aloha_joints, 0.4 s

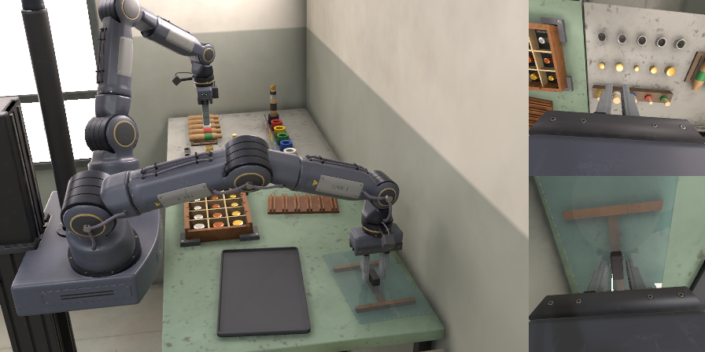R joints 4 72 8 40 -29 70 -85, 673 -210 35, 0 1 -100, -100 -6 0, 30. L joints 43 11 0 97 -17 58 -37, 324 517 185, 0 0 -100, 0 100 0, 14. Torso joints 577. Base. Camera 291 -1314 840, 11 90 -43, 99 -13 -3
[0.759, 0.196, -0.007, 1.699, -0.294, 1.016, -0.637, 0.13, 0.073, 1.262, 0.139, 0.695, -0.508, 1.221, -1.478, 0.27, 0.577, 0.000, 0.000, 0.000]

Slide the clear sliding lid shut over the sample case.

[0.759, 0.196, -0.007, 1.699, -0.294, 1.016, -0.637, 0.13, 0.075, 1.268, 0.138, 0.698, -0.509, 1.210, -1.477, 0.27, 0.577, 0.000, 0.000, 0.000]
